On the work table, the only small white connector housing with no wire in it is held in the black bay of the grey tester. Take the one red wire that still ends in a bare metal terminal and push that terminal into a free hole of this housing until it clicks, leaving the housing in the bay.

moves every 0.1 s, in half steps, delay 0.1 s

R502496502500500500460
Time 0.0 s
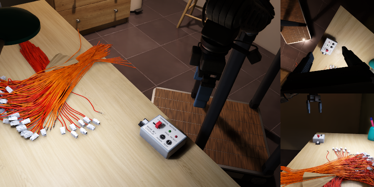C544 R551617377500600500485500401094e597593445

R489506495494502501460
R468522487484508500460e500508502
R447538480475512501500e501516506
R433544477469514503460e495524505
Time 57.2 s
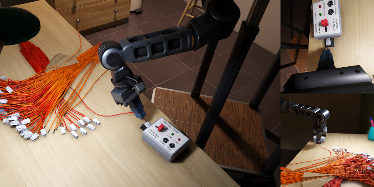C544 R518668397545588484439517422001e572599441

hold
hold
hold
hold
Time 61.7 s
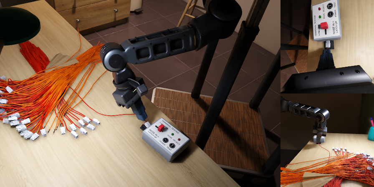C544 R520668395545588483439517423001e573598441

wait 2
R504498501
R504498499
R504498499
R504498499
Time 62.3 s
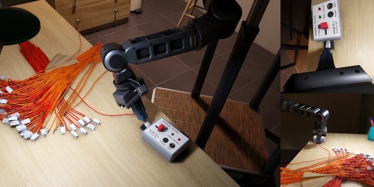C544 R520668395545588483439517423001e573598441

R504498499
hold
hold
R502496502
R501494504
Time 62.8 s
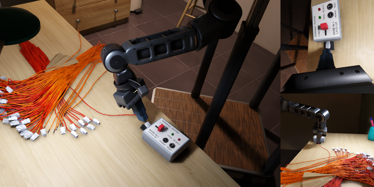C544 R520669395545588483439517423001e573598441

R499494504
R500494502
hold
R502496500
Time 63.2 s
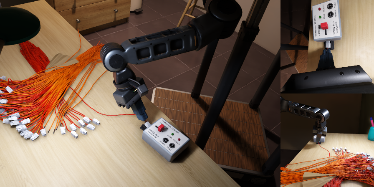C544 R520668395545588483439517423001e573598441

R504498499
hold
hold
R502496500
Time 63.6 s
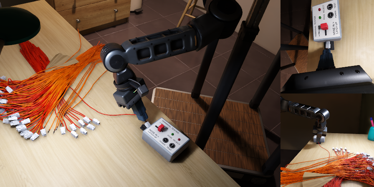C544 R520668395545588483439517423001e573598441

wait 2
R504496499502500498500
R505496497504500501500
R505494497508498510500
R504490499514494521500
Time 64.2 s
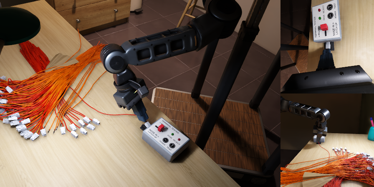C544 R521668394544588485439518423001e574598441

R504488499516492528500e532500503
R503488497518490529500
R503488497517490526500
R505490497515492524500
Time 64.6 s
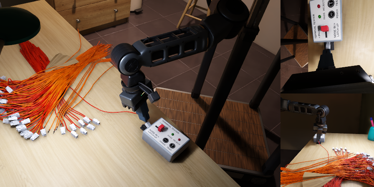C544 R521667393529596497440516422001e579599442

R504492499509494516500
hold
hold
hold
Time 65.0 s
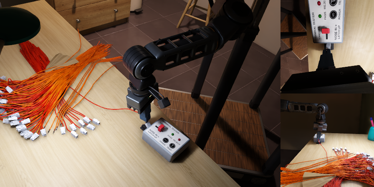C544 R521666393518598505442515420001e582600443

hold
hold
hold
R502498502
hold
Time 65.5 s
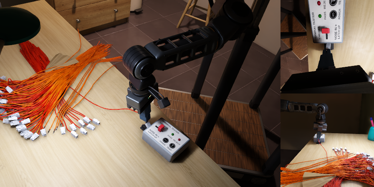C544 R521666393518598505442515420001e582600443

hold
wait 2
R502498500
R504498499
R504500499
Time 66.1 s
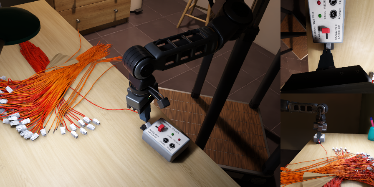C544 R521666393518598505442515420001e582600443

hold
hold
R502496500
hold
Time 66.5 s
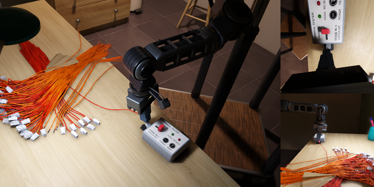C544 R521666393518598505442515420001e582600443

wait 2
R502496502
R499494504
R499492506
R497492505
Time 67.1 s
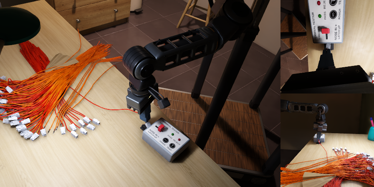C544 R521666393518598505442515420001e582600443

hold
hold
hold
R504498499502502502500
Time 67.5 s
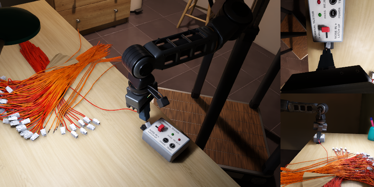C544 R521665393518598505442515420001e582600443

R505500497503504505500
R507496497510504510500
R507492497517502516500
R507492495520500521500
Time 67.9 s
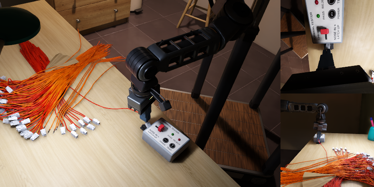C544 R522665393511599512439516423001e583601444

R507492495522500521500
R507492495520500519500
R507492497517500516500
R507496497
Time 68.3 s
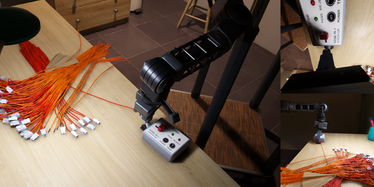C544 R522664391497596526436518425001e582602444

R507500497
R504500499498500498500
hold
R502496500498500500500
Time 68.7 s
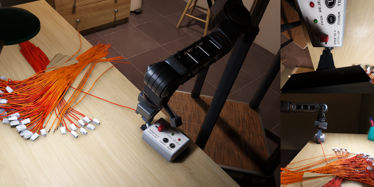C544 R523665391497596527436519425001e582602444

hold
hold
hold
hold
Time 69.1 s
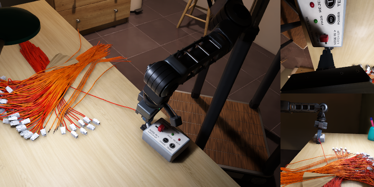C544 R523665391497596527436518425001e582602444

hold
hold
hold
hold
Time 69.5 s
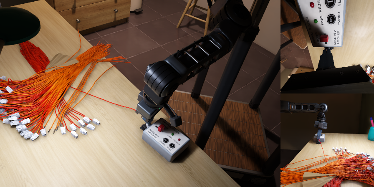C544 R523665391497596526436518425001e582602444

hold
hold
hold
hold
